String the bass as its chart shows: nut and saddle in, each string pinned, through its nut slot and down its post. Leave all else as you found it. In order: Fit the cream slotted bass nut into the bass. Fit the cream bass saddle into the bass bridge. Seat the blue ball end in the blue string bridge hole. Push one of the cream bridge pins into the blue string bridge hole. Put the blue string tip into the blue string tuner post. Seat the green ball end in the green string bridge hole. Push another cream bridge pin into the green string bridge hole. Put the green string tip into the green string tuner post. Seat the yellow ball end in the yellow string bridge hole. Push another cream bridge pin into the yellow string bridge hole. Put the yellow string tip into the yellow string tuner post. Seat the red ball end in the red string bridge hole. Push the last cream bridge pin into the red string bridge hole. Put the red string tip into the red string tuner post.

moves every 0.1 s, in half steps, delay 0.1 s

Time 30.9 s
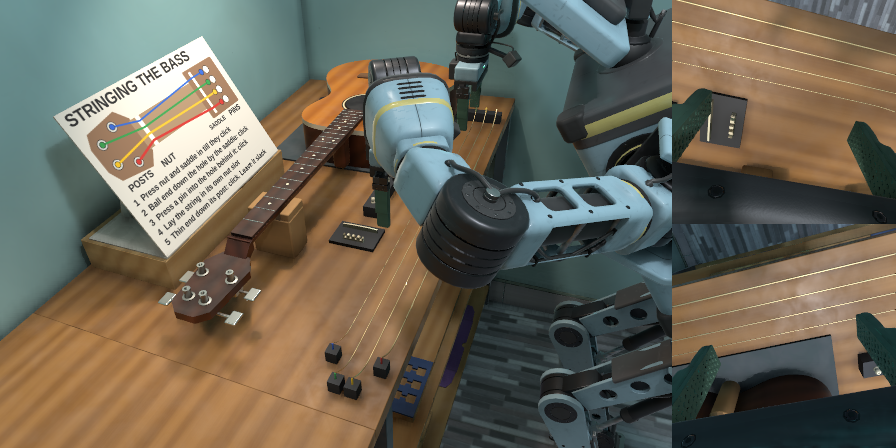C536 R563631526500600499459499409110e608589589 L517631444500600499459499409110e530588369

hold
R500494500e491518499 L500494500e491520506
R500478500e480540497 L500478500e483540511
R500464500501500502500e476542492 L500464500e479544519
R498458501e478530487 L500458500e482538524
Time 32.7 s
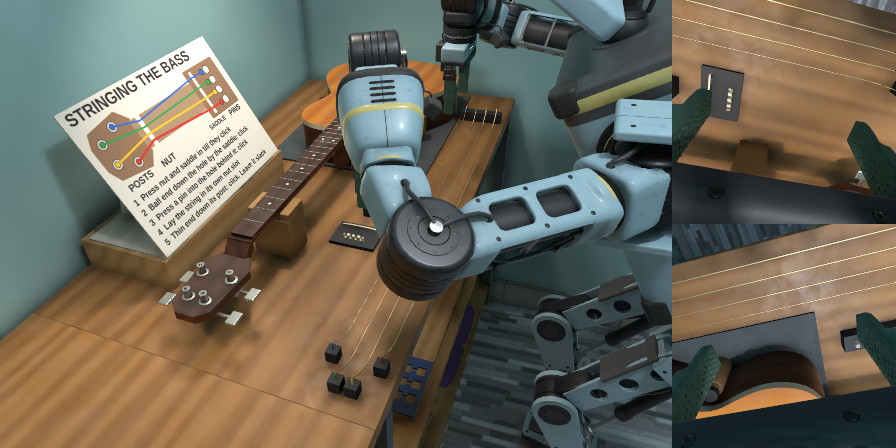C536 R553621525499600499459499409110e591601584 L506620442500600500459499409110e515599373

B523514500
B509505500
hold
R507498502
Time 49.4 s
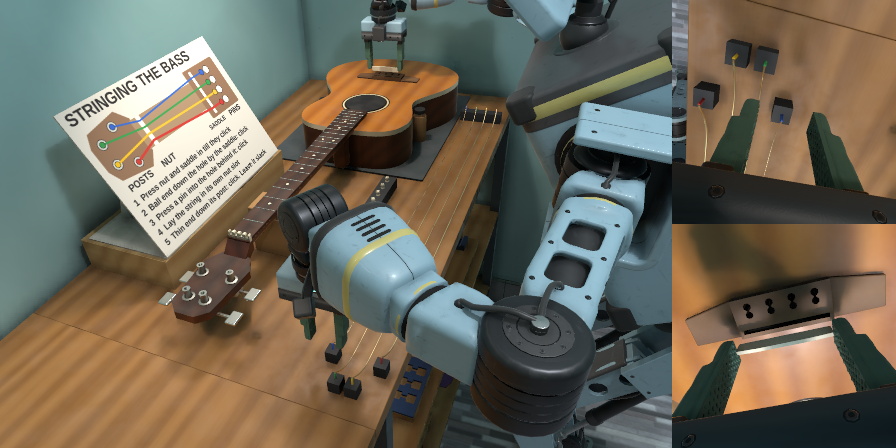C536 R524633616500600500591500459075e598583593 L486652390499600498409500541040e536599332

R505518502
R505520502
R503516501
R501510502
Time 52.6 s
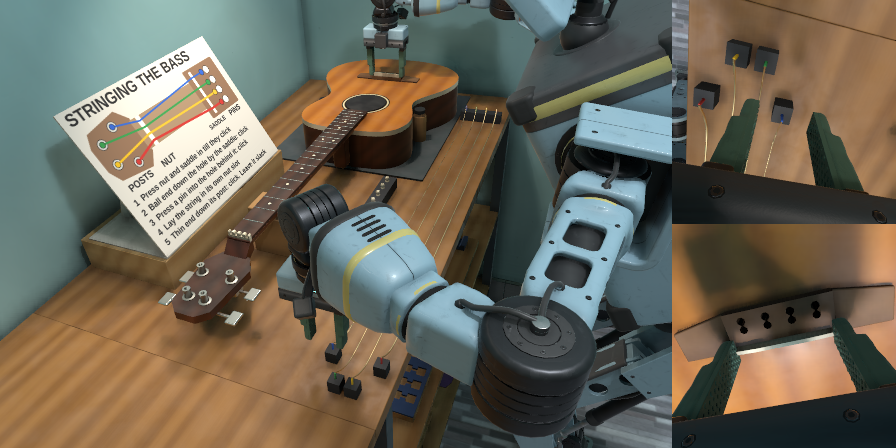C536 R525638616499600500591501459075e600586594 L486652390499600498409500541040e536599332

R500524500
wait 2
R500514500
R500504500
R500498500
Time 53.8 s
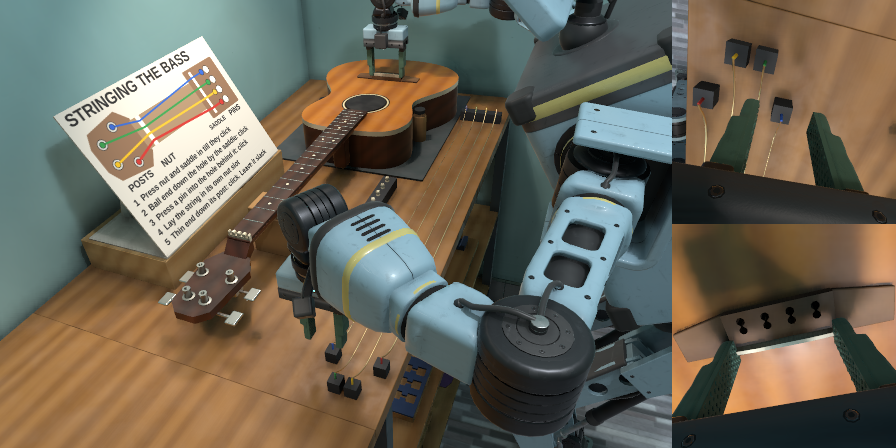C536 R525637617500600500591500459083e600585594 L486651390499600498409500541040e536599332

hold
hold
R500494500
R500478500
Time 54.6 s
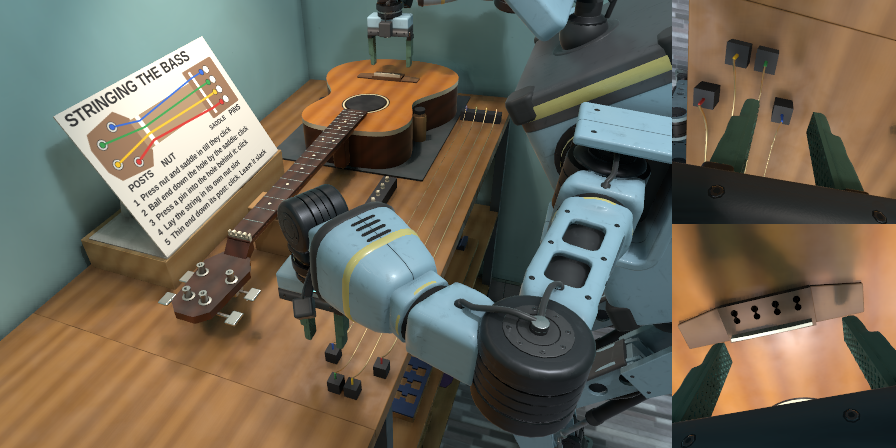C536 R530630615500600500591500459090e603582595 L486652390499600498409500541040e537599332

R595502472501500497460
R599506470501500497460
R599506470500500500460
R599506470500500500500
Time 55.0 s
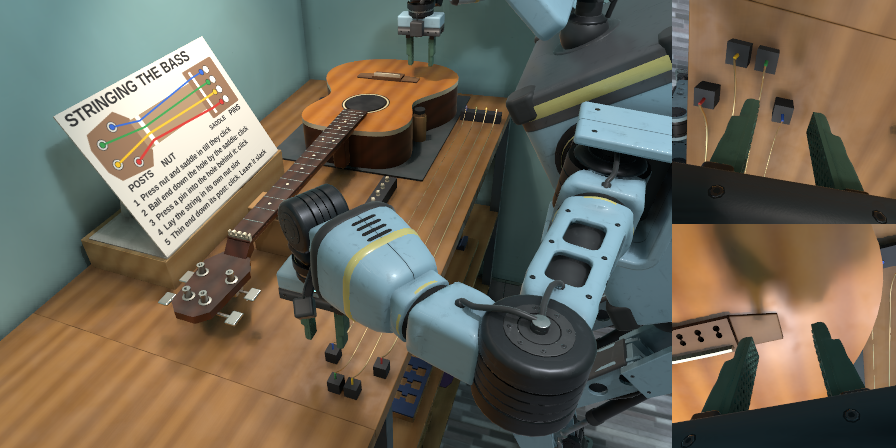C536 R551630609500600502591500459037e624584600 L486652390499600498409500541040e537599332

R599506470501500497500
R599508472
R588524475
R568554480501500497500
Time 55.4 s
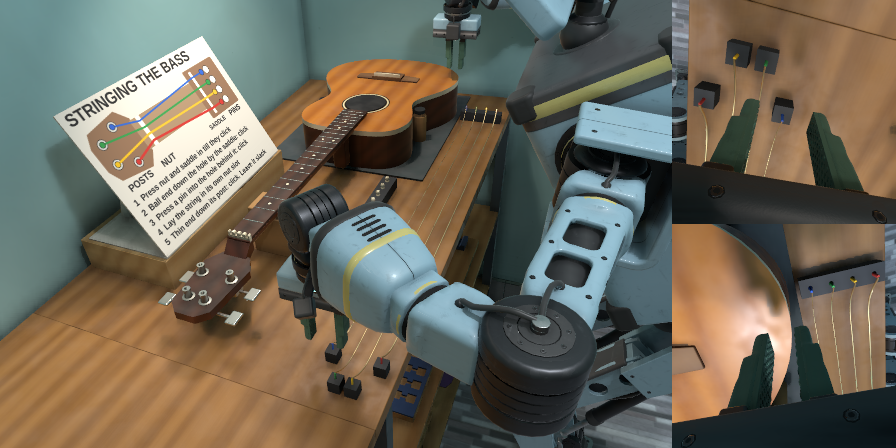C536 R574633603501600503591500459019e650593599 L486652390499600498409500541040e537599332

R541572488
R517572494
R504560498500498500500
R500544500502500499500
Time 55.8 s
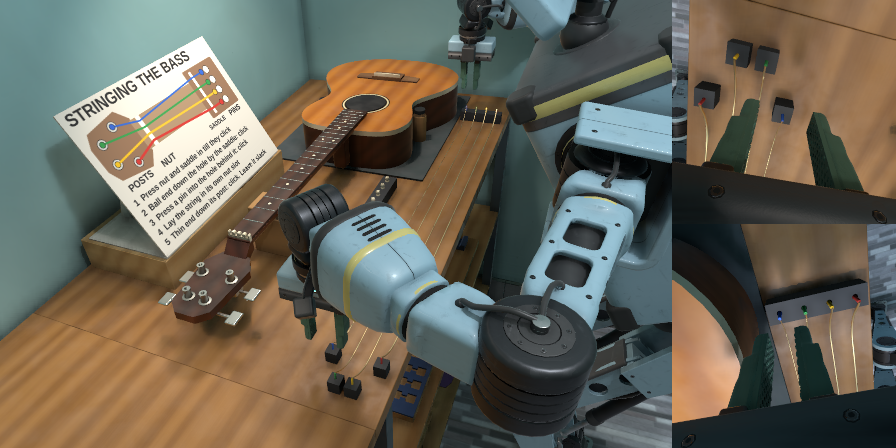C536 R580648601502600503591500460019e656598598 L486652390499600498409500541040e537599332

R500526500502500499500
hold
hold
R500500500
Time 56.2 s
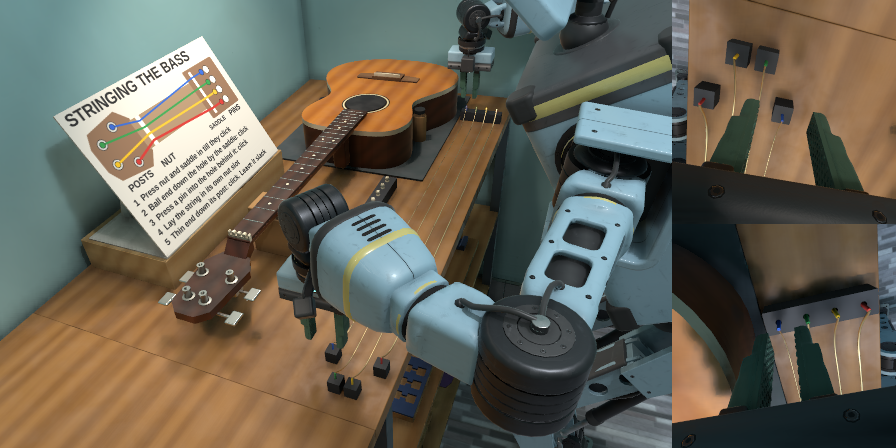C536 R580651601502600504591500460019e656598598 L486652390499600498409500541040e537599332

hold
R498506501500500500497 L500506504500500500476
R496516502 L503518512
R495526503 L507530519
R495534503 L507540525
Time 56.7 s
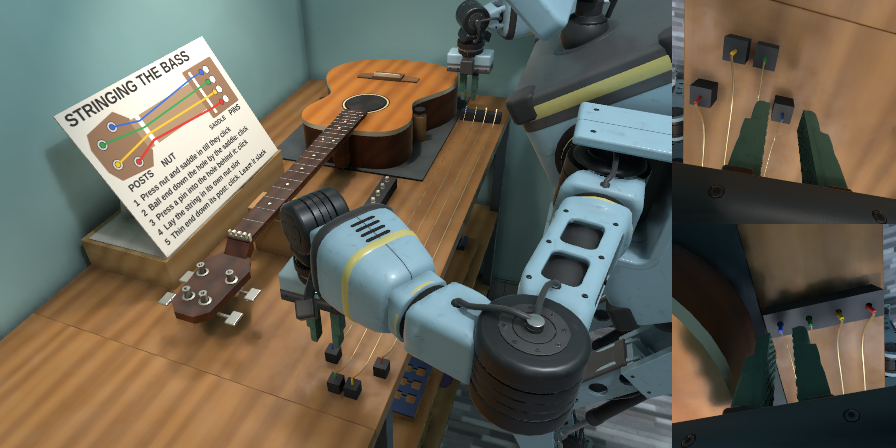C536 R579655601502600504591500460016e655599598 L487655392499600498409500541016e535599333

R496532502 L506540522
R498524501 L501530513
R498514501 L500518504
R500506500 L501510502
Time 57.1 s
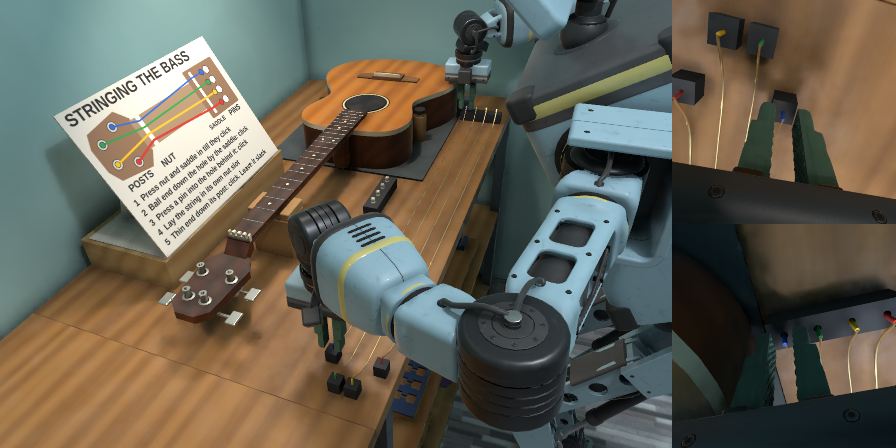C536 R578660602502600504591500460016e655599598 L487662395499600498409500541016e533600334

hold
hold
R500500500500500500484 L500498500500500500484
hold
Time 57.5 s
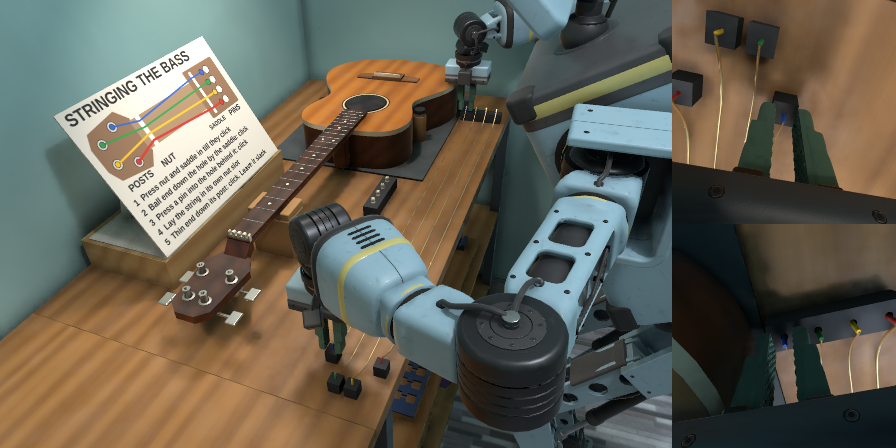C536 R578660602502600504591500460016e655599598 L487663396499600498409500541016e533600334

hold
hold
R500498500 L500498500
R500488500 L500488500
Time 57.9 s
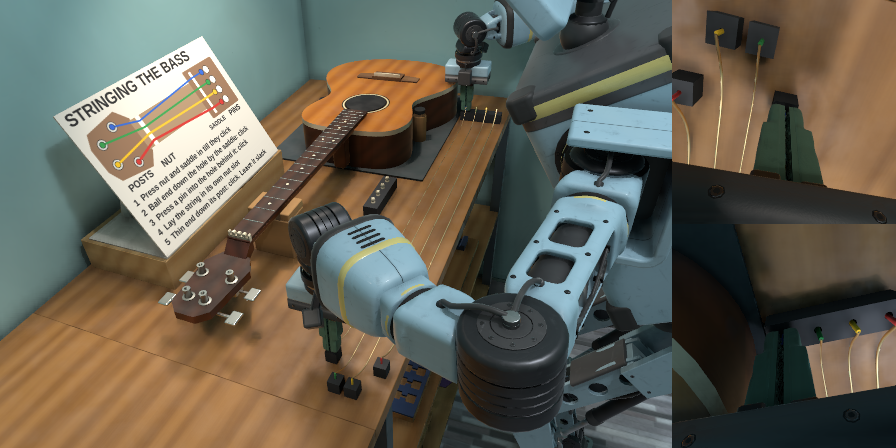C536 R578660602502600504591500459003e655599598 L487662396499600498409500541002e533600334

R500476500 L500476500
R500460500 L500460500
R500444500 L500446500
R500428500 L502432499
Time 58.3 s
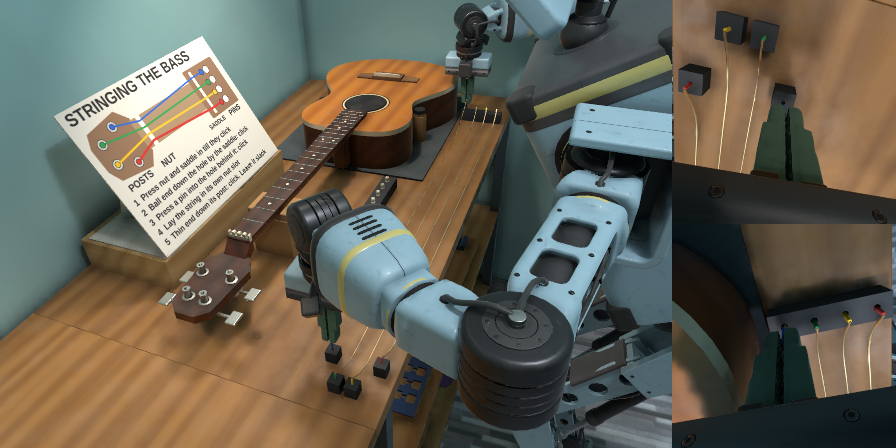C536 R578653602502600504591500460003e655599598 L487655396499600498409500541002e533600334

R498418501 L500420500
R493412503e486474502 L496412502502500499500e495496504
R485410505498500501500e488482503 L488410503e483476512
R465416514 L471416509e470466525
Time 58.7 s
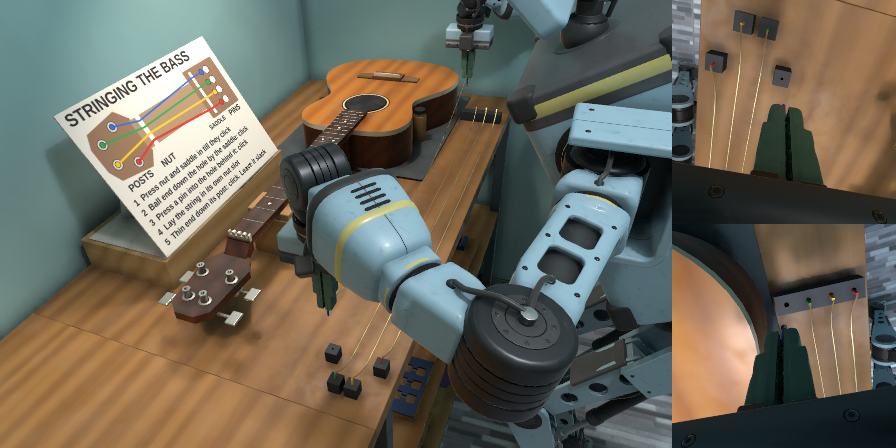C536 R577632602501600504591501460003e652594599 L487636396499600499409500541002e532597335

R446430521e437452507 L448412515e457464540
R425450528e427442505 L430440521499502498500e449470548
R415464535498502501500e417448501 L419466524e447476553
R410480535e413462498 L411480528e450478558
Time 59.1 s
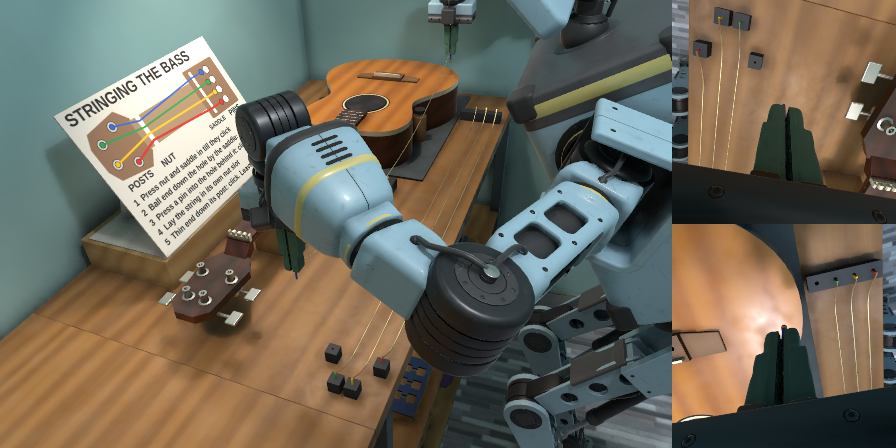C536 R562620608502600502591499459003e636584600 L472622400500600499409501542002e521590345

R410490535e411470493 L410488528501500502500e451482560
R408492535 L408490529e453484566
R408492535499500503500 L408490529e453482575
R408492535 L407490527501500502500e459480578
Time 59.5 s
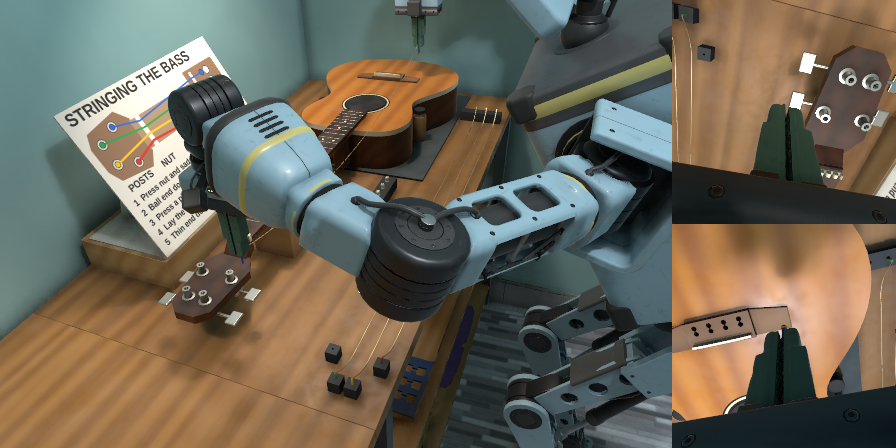C536 R544617614501600501591499459003e621579598 L455619405500600500409501542002e512586356

R410496535 L409494527
R418508531500498500500 L417510525
R427526527 L429528522
R451544518501500502500 L451542514
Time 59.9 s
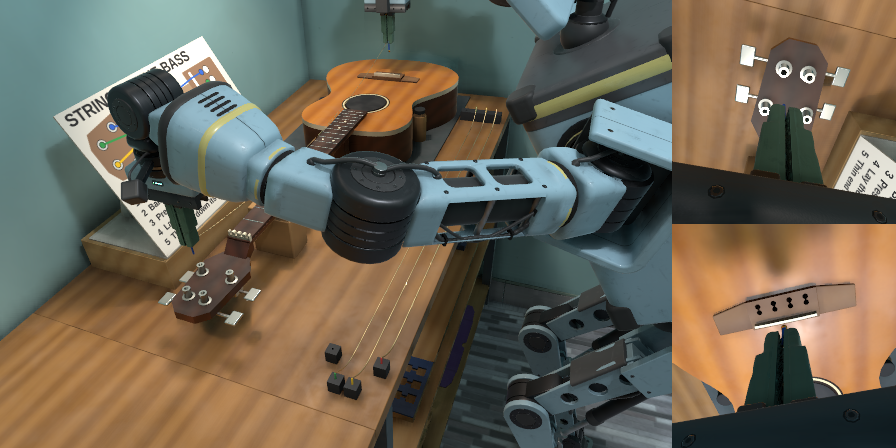C536 R524618621501600500592499460003e592578588 L434620412501600500409500542002e502583379

R476556509 L475552507
R494550505 L492546502
R498534501498500501500 L497534499
R500520500 L499520498
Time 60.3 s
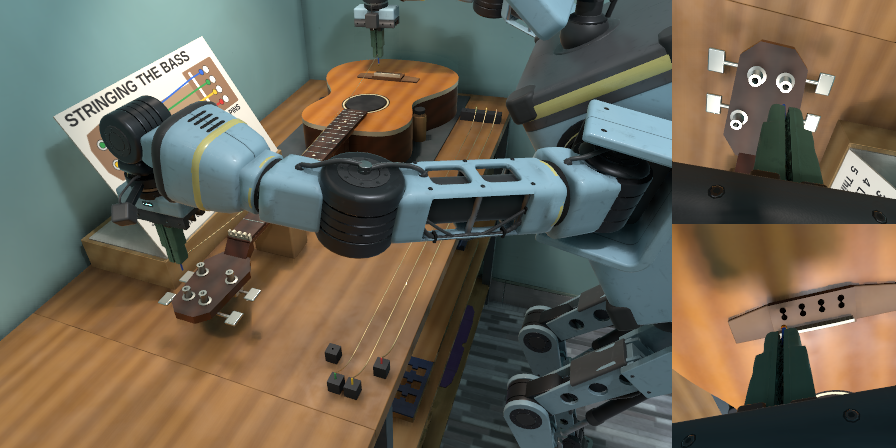C536 R520627623500600500591500459003e589582587 L431628413500600500409500542002e500586382

hold
hold
hold
hold
hold
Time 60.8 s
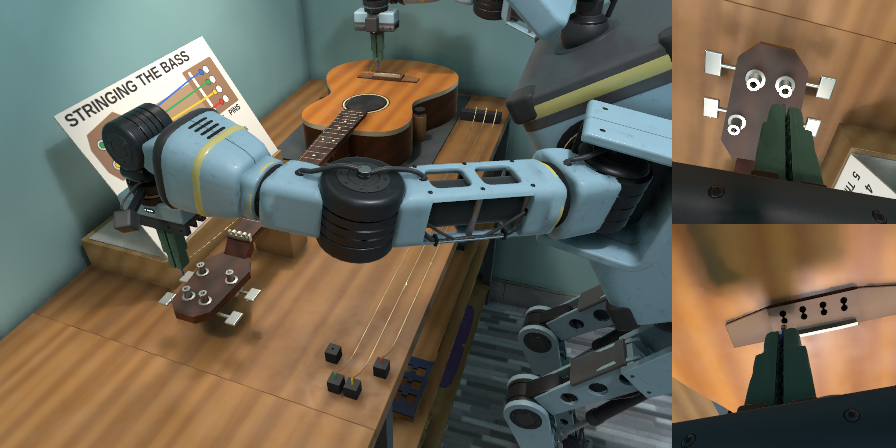C536 R520629623500600500591500459003e589583588 L431630412500600500409500542002e500588381

R500510500
R501520502
R501524502
R500524500
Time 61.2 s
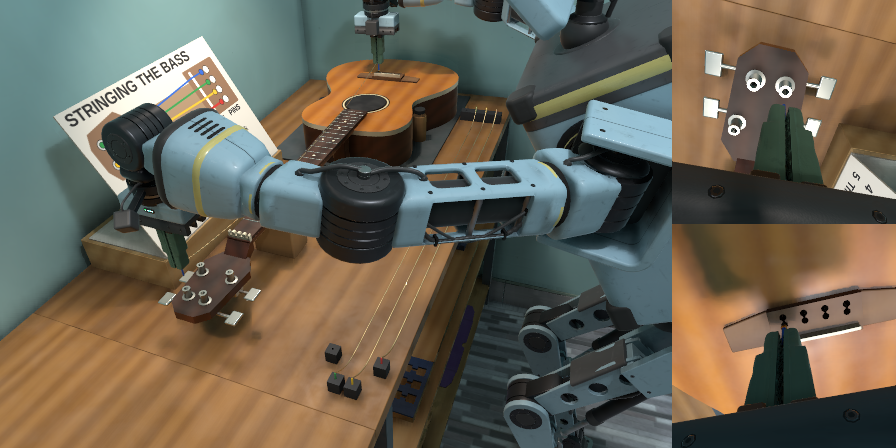C536 R520632623500600499591500459003e589585588 L431630412500600500409500542002e500588381

R500524500
R500526500
R500530500
R500526500
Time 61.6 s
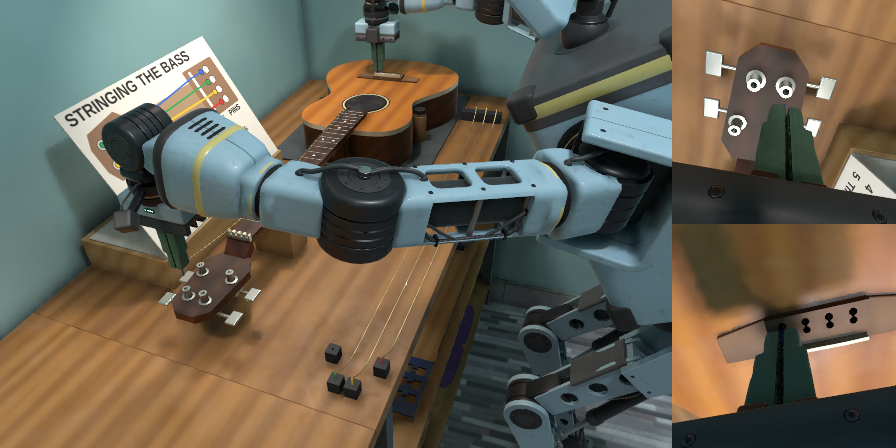C536 R520636623500600500591500459003e590586589 L431630412500600500409500542002e500587381

R500524500
hold
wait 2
R501506502
R501500502499500498510
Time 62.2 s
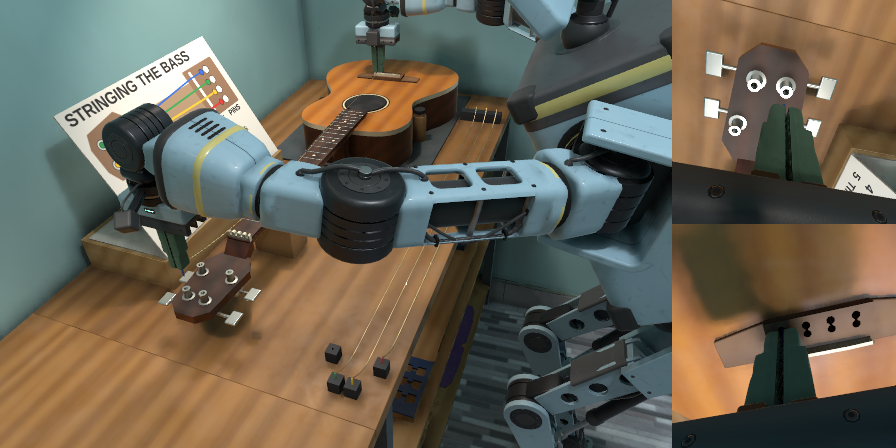C536 R520638623499600500591500459003e590587590 L431630412500600500409500542002e500588381

R500500500500500500507
hold
hold
R500494500
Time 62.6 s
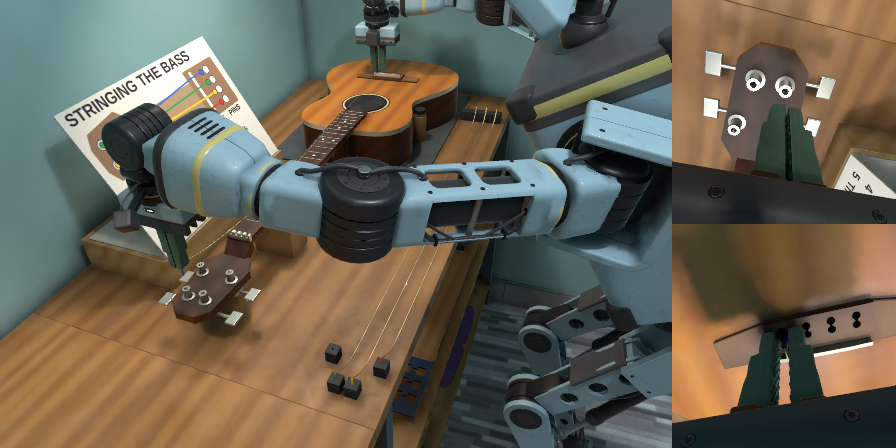C536 R521638623500600500591500459009e591587590 L431630412500600500409500542002e500588381

R498482501
R498470496
R499466474
R499468450
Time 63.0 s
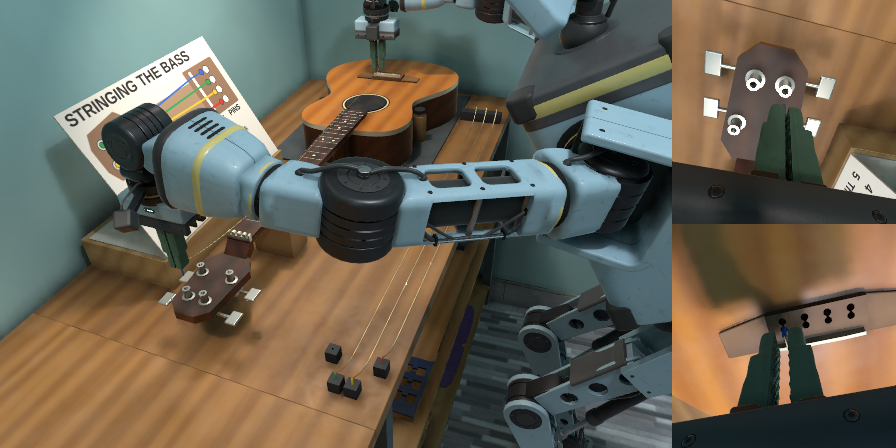C536 R520632620500600500591500459009e591584590 L431630412500600500409500542002e500587381

R498480424
R496496405499500498513
R496502396e520486504
R495504394500500500500
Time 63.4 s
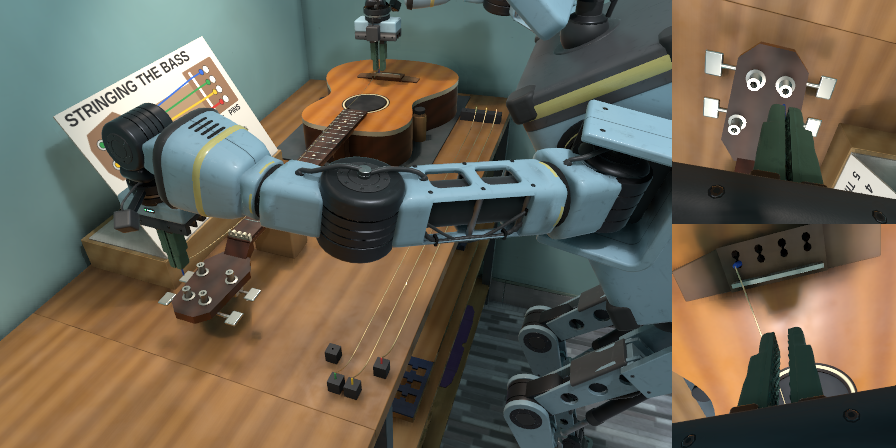C536 R520630601500600500591500459022e596581591 L431630412500600500409500542002e500588381

R495502394
R495502394
R495502394
R495502394
